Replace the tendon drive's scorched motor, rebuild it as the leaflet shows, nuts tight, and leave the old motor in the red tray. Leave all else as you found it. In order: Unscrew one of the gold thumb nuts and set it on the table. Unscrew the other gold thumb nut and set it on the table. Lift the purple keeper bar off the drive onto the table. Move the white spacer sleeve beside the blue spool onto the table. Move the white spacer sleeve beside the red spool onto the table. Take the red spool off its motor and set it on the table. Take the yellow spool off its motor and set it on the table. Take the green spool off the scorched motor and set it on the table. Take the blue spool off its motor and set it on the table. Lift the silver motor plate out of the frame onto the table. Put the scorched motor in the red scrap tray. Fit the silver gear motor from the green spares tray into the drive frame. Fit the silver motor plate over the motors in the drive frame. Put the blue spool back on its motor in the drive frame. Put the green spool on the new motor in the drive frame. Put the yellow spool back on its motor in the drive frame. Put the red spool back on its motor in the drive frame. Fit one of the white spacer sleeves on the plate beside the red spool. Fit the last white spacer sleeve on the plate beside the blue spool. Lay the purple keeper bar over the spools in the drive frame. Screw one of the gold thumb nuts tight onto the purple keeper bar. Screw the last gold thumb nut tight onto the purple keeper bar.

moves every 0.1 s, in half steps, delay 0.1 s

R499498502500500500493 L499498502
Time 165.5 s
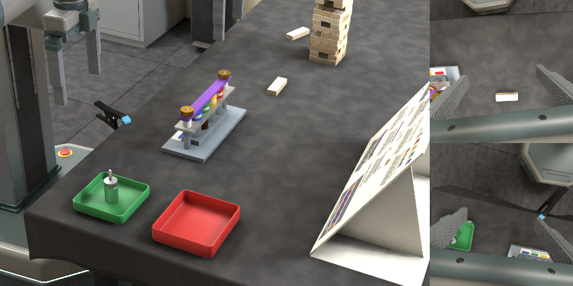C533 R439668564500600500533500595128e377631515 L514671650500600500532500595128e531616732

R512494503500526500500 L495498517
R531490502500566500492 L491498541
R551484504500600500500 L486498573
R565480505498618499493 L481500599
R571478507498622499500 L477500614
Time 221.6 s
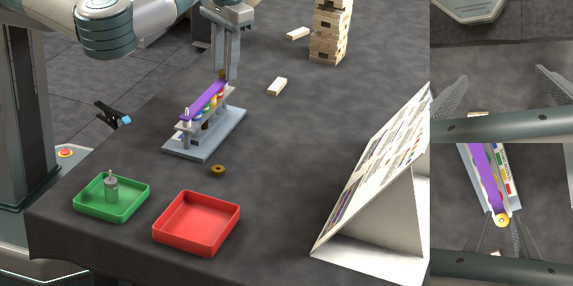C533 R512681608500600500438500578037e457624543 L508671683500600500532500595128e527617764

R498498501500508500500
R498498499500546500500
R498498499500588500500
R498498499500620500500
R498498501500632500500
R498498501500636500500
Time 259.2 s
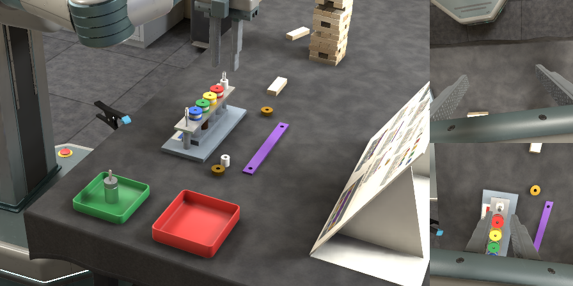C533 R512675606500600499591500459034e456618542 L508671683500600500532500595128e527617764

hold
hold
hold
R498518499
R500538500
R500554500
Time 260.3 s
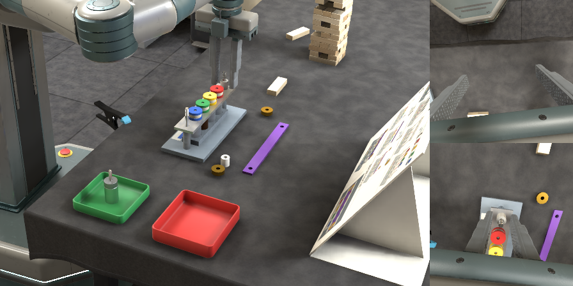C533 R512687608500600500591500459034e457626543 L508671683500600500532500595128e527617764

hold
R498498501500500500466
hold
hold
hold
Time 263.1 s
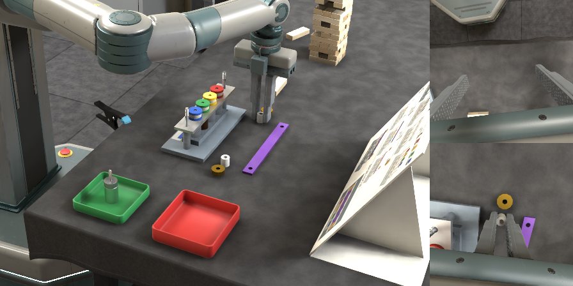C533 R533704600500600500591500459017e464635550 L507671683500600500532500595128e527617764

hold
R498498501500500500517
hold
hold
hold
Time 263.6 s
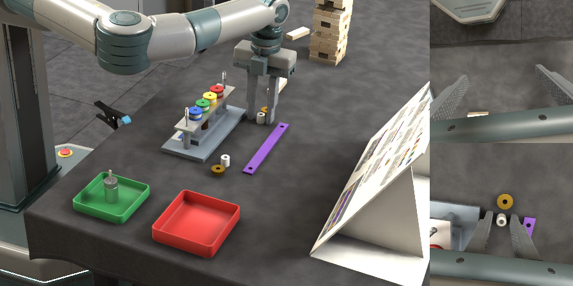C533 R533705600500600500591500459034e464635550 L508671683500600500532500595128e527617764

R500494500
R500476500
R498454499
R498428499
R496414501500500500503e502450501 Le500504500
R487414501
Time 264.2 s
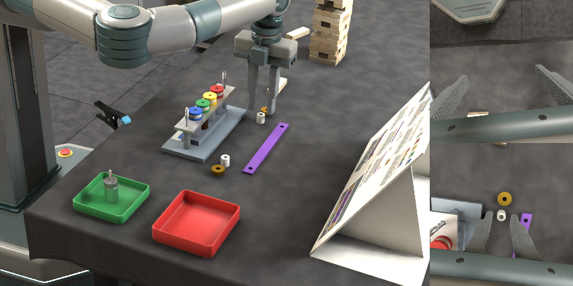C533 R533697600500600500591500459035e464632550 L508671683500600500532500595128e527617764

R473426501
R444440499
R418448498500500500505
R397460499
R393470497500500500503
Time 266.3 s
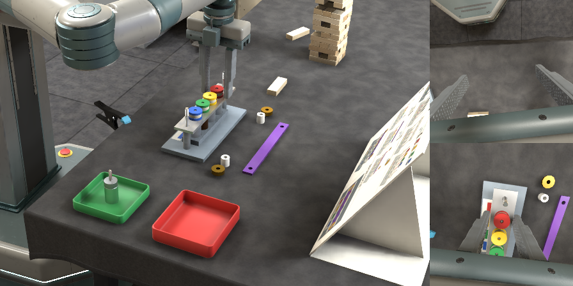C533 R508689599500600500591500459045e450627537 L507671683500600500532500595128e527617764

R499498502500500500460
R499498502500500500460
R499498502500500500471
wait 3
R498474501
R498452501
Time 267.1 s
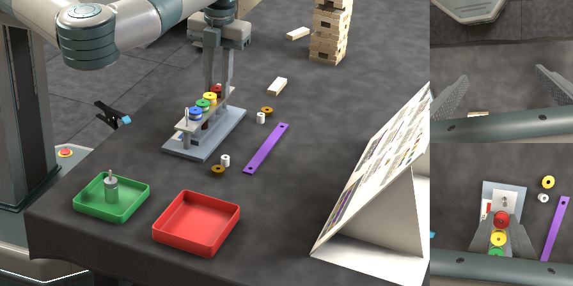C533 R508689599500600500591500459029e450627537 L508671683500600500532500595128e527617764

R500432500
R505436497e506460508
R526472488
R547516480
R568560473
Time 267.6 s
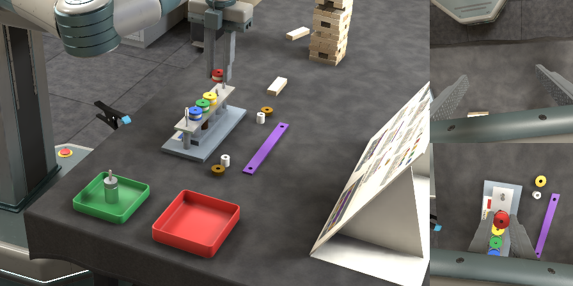C533 R509678599500600500591500459029e451620538 L507671683500600500532500595128e527617764

R577582469
R577596469
R571598470
R552588477
R533570486
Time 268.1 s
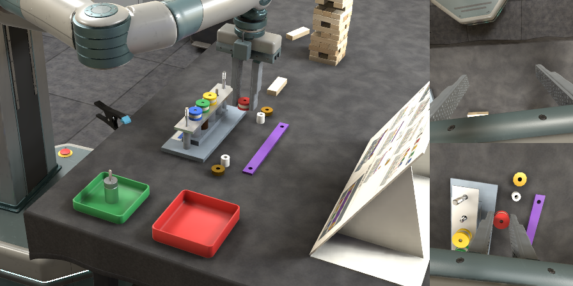C533 R525695593499600501591502459029e457630542 L508671683500600500532500595128e527617764

R514546494
R504528499
hold
hold
hold
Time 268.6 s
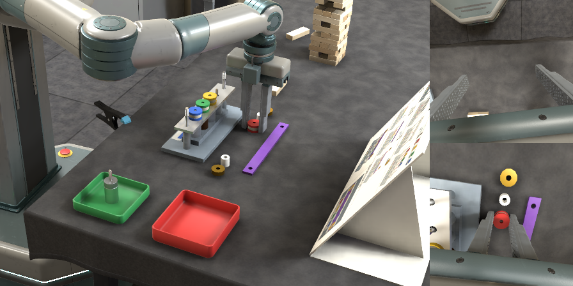C533 R529705591500600500591500459029e458635544 L507671683500600500532500595128e527617764

R498500499500500500516
hold
hold
hold
R498492501
R498472501
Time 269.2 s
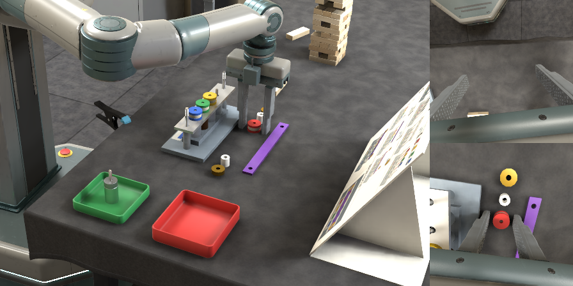C533 R529706591500600500591500459045e458635544 L508671683500600500532500595128e527617764

R498444501
R498418501
R489402501
R462402502
R429412501
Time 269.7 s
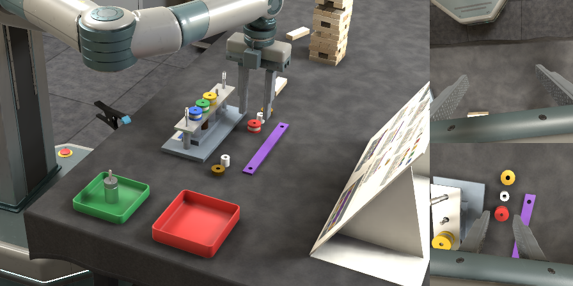C533 R529694591500600500591500459045e458630543 L508671683500600500532500595128e527617764

R396432500e444462455
R384452501
R394480500
R418500502
R452508501
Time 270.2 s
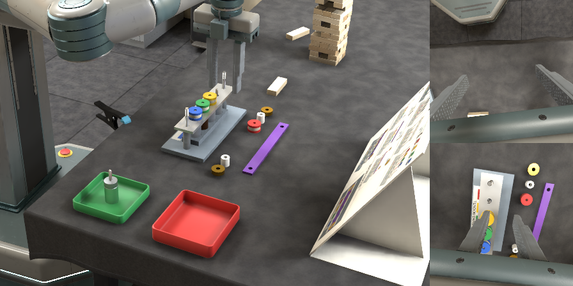C533 R510680591501600500591499459045e446622535 L507671683500600500532500595128e527617764

hold
hold
hold
hold
R498514501
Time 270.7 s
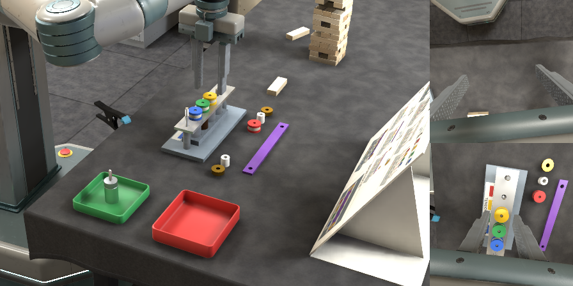C533 R504682591500600500591500459045e443623532 L508671683500600500532500595128e527617764

R498528501
R498534501
R500530500
R500520500
R499514502
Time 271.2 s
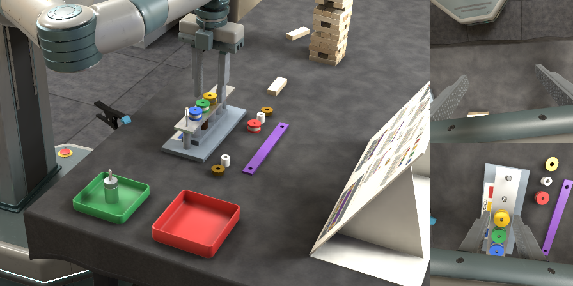C533 R504687591500600500591500459045e443626532 L508671683500600500532500595128e527617764

hold
hold
hold
R498498499500500500460
R498498499500500500460
R498498499500500500464
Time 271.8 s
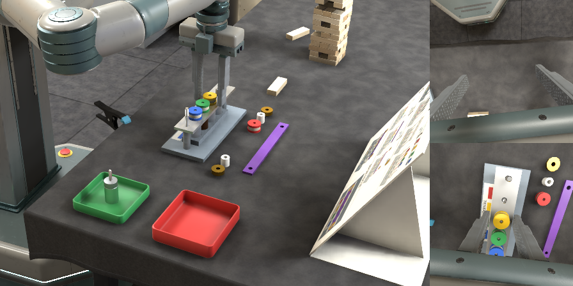C533 R504689591500600500591500459036e443627532 L507671683500600500532500595128e527617764

hold
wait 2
R498476501
R498452501
R500432500
R504434499
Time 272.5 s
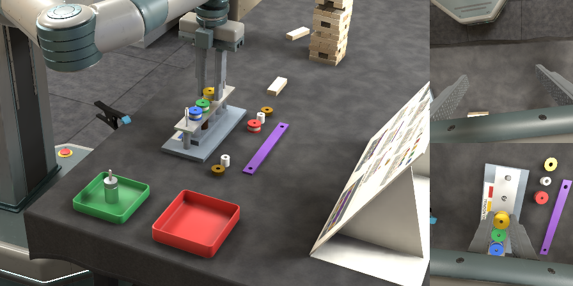C533 R504684591500600500591500459029e443625532 L508671682500600500532500595128e527617764

R526470488
R547516480
R566560470
R575584467e533538522
R576596465
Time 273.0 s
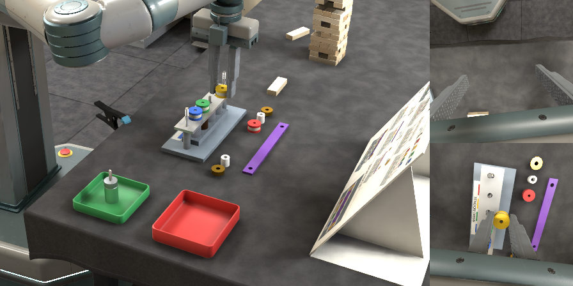C533 R512684587499600501591501459029e446624534 L508671683500600500532500595128e527617764

R569598467
R552586477
R533570486
R514546495
R505528497499500498500
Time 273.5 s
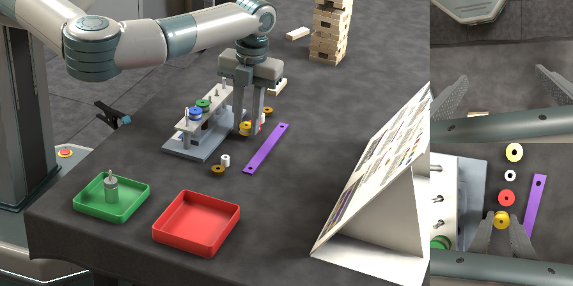C533 R525703582499600501591501459029e452633538 L508671683500600500532500595128e527617764

R498512499
hold
R498500501
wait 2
R499500502500500500516
hold
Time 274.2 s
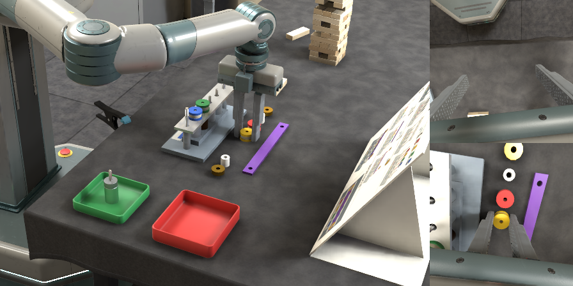C533 R525705582500600500591500459029e452635538 L507671683500600500532500595128e527617764

hold
hold
R498484499
R498458499
R498430499
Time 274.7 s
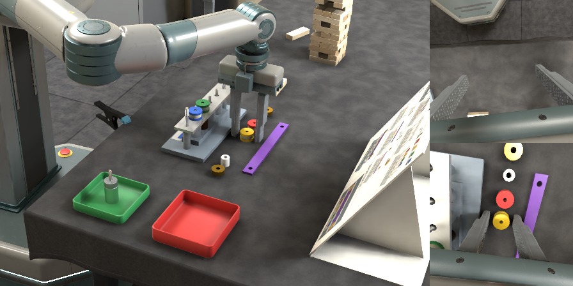C533 R525705582500600500591500459045e452635538 L508671683500600500532500595128e527617764

R496408501
R477402502
R447406504
R414422505
R391440505
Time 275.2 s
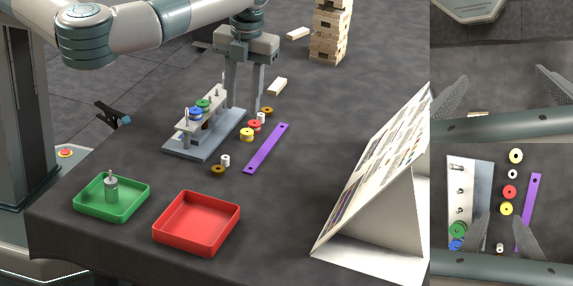C533 R520686582500600500591500459045e450627537 L508671683500600500532500595128e527617764

R389466505
R405490505e443492466
R434504505
R466506503
R487504503
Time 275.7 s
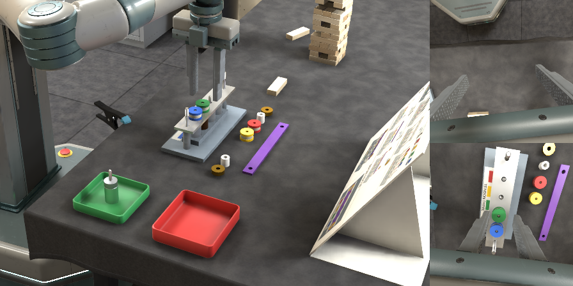C533 R501681583501600500591499459045e437623528 L507671682500600500532500595128e527617764

hold
hold
hold
R498512501
R499526502
R499534502
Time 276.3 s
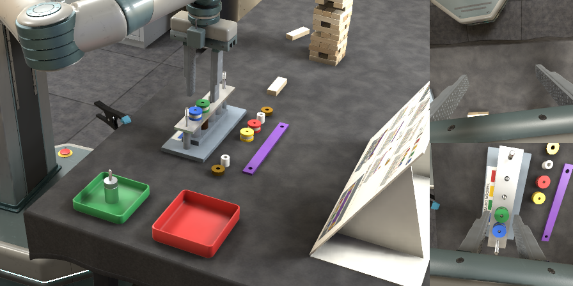C533 R500682583500600500591500459045e436623528 L507671683500600500532500595128e527617764

R500530500
R498522501
R498514501
hold
hold
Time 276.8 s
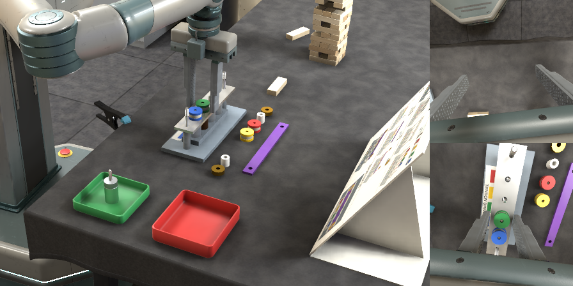C533 R500688583500600500591500459045e436627528 L507671683500600500532500595128e527617764

hold
R499498502500500500460
R499498502500500500460
R499498502500500500467
hold
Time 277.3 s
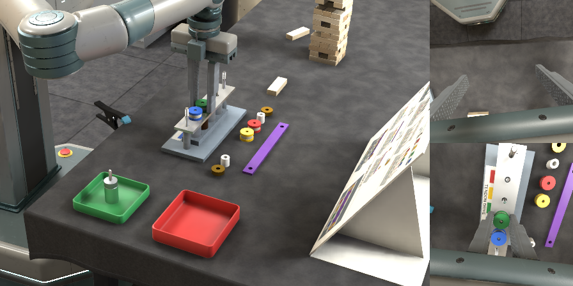C533 R500689583500600500591500459029e436627528 L507671683500600500532500595128e527617764

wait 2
R498476499
R498452499
R500432500
R504434499
R524472490
R545516479
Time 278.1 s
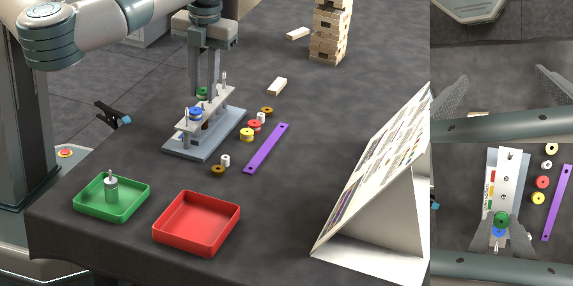C533 R501680583500600500591500459029e436623528 L507671683500600500532500595128e527617764

R567560469
R575584462
R575596462
R569598467e533546522
R550586476e524540517
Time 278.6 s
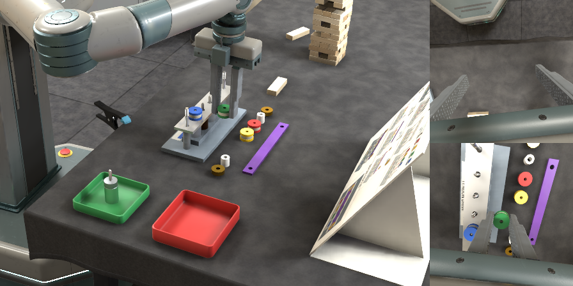C533 R514690576498600501591502459029e442628532 L508671682500600500532500595128e527617764

R531570484e519528514
R514548494e507524506
R504528499
R500512500
hold
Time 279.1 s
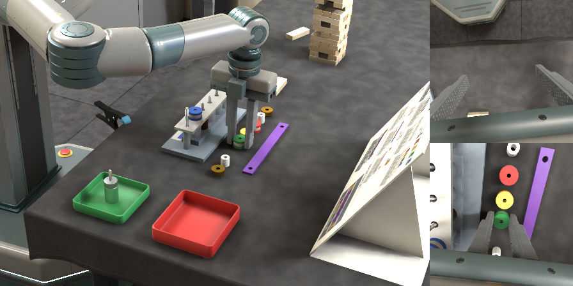C533 R521705573499600500591501459029e446635534 L507671683500600500532500595128e527617764

hold
R498500499500500500516
hold
hold
hold
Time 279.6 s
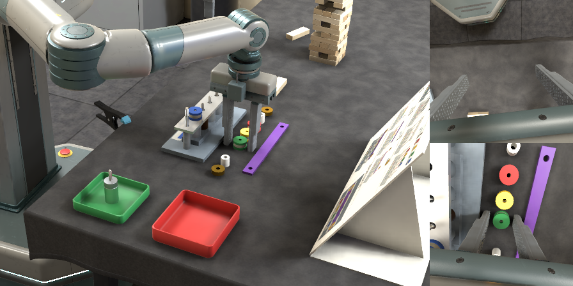C533 R521706573500600500591500459045e445635534 L508671683500600500532500595128e527617764

R499486502
R499466502
R499442502
R498422501
R489416501
R474420503
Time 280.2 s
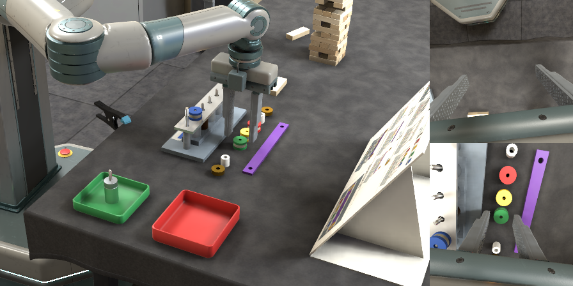C533 R521698573500600500591500459045e445631534 L508671683500600500532500595128e527617764

R451428505
R426434507
R409442506
R398454507
R407476506
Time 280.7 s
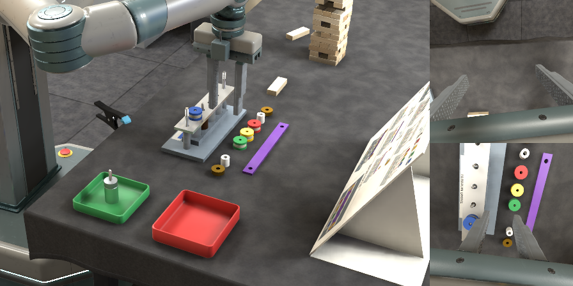C533 R510683574500600500591500459045e438624529 L508671683500600500532500595128e527617764

R428498505
R455512504e476502489
hold
hold
R498500501
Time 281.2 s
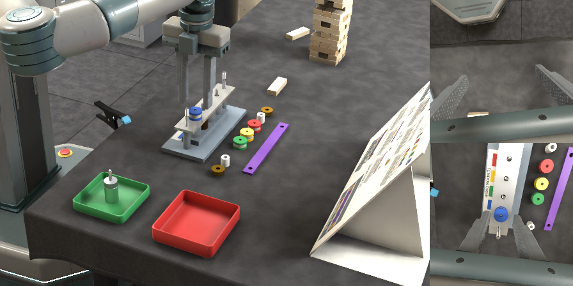C533 R497681574500600500591500459045e429624524 L507671682500600500532500595128e527617764

R498500501
hold
hold
R499514502
R499526502
R499534502
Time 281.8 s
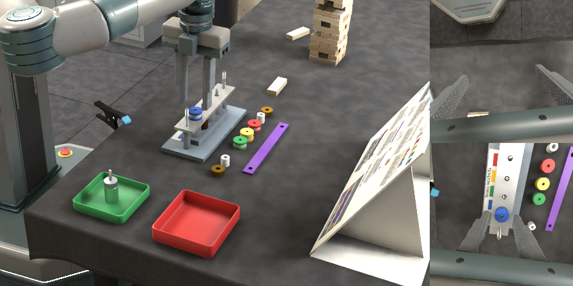C533 R497682574500600500591500459045e429624524 L507671682500600500532500595128e527617764

R499530502e504512501
R498520501e502506501
R498512501e502504501
R499506502e502504501
R499502502e502504501
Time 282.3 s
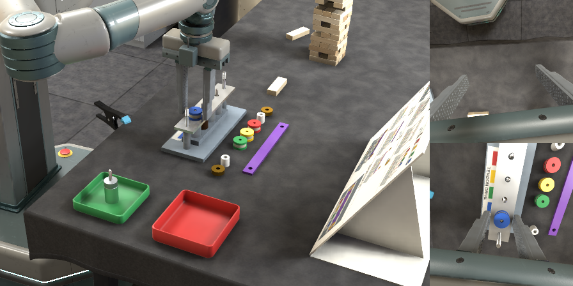C533 R497688575499600500591501459045e429626524 L507671683500600500532500595128e527617764

Re502502501
R498498501500500500460
R498498501500500500460
R498498501500500500470
hold
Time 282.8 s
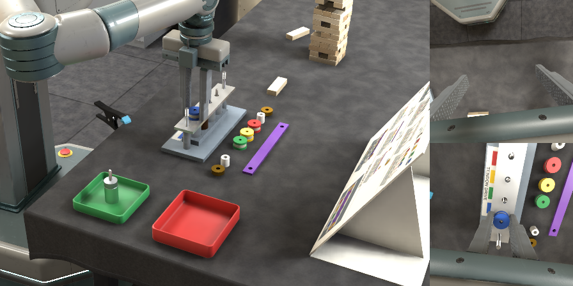C533 R497689575500600500591500459029e428626524 L507671682500600500532500595128e527617764

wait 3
R499474502
R499452502
R502432501
R505434497
R524470488
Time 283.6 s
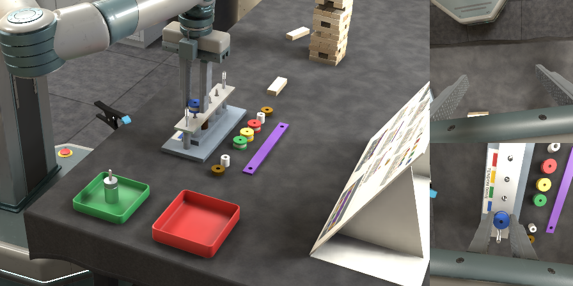C533 R497683575500600500591500459029e429624524 L507671682500600500532500595128e527617764

R546516475
R565560466
R573584462
R573596462e536540518
R568598465
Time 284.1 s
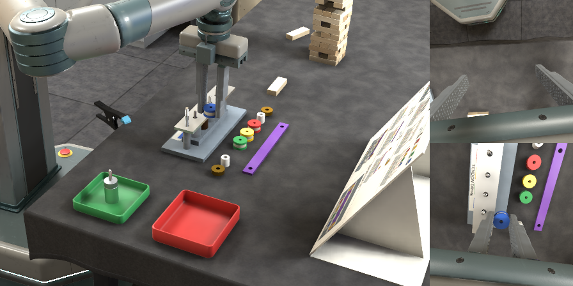C533 R507686569499600501591502459029e434626527 L508671682500600500532500595128e527617764

R551586473
R531570484
R515546492
R504528499499500498500
R500512500
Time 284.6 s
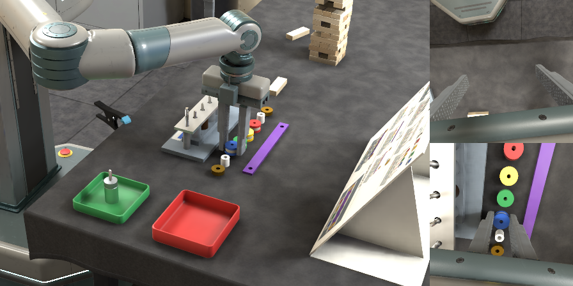C533 R517704564499600501591501459029e439633530 L508671682500600500532500595128e527617764

hold
hold
R498500501500500500516
hold
hold
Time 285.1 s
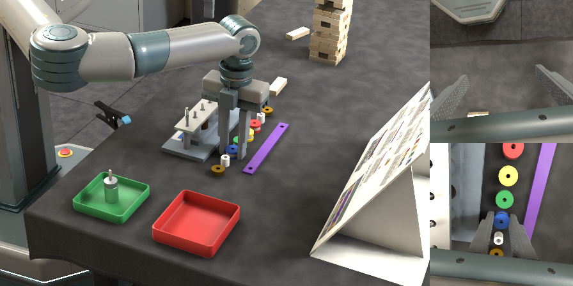C533 R517705564500600500591500459034e439634530 L507671683500600500532500595128e527617764

hold
R499494502
R499476502
R499454502
R499430502
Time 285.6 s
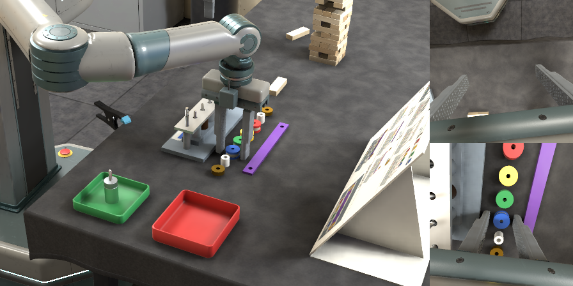C533 R517704564500600500591500459045e439634530 L508671682500600500532500595128e527617764

R497416503500500500504
R488418515
R476428533500500500506
R461440558
R450450575500500500503
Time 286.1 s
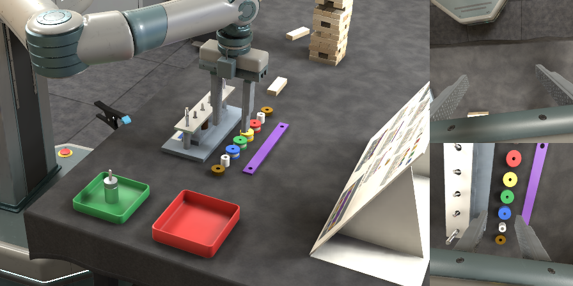C533 R515688567500600500591500459053e439627529 L507671683500600500532500595128e527617764

R443458588
R443470588499500502504e511480507
R450488575
R462504556
R476510533
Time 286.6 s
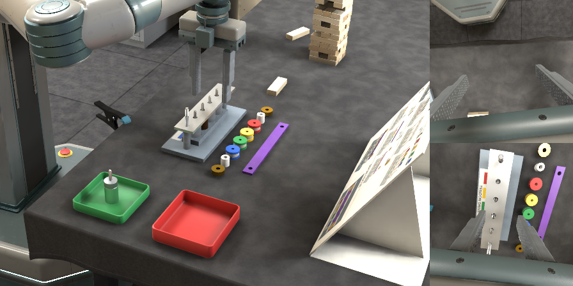C533 R504682584500600499591499459060e439622530 L507671683500600500532500595128e527617764

R489506516502500501500
hold
hold
hold
R498514499
R498528499
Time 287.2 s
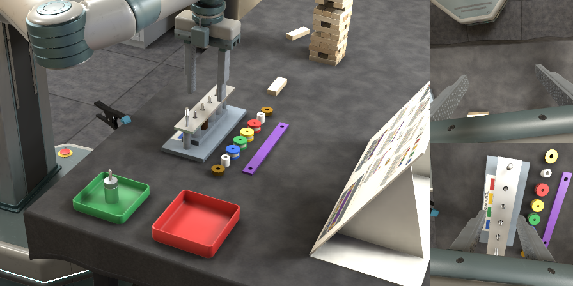C533 R502683587500600500591500459060e440623530 L507671683500600500532500595128e527617764

R498538499
R498534501
R499524502
R499514502
hold
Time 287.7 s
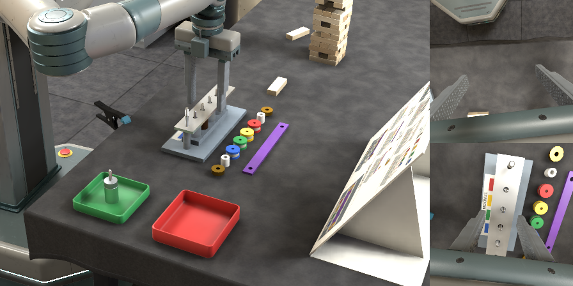C533 R502689587500600500591500459060e439627530 L508671683500600500532500595128e527617764

R498502501
hold
R498500501500500500460
R498498499500500500460
R500498500500500500460
hold
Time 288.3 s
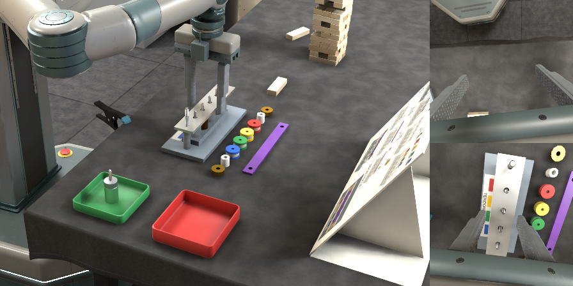C533 R502691587500600500591500459060e439627530 L507671683500600500532500595128e527617764

hold
R498498501500500500460
R498498501500500500490
R498498501500500500490
R498498501500500500490
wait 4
R498476501
R498454501
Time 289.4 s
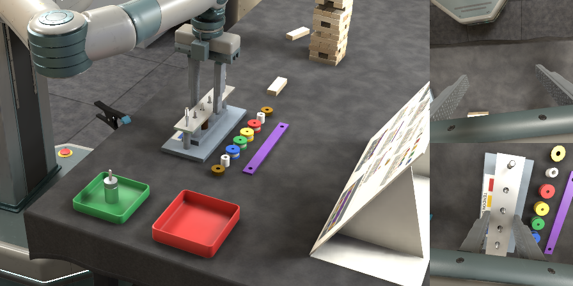C533 R502691587500600500591500459043e439627530 L507671683500600500532500595128e527617764

R499430502
R499420502
R498416501
R493424502
R476454510e498474501
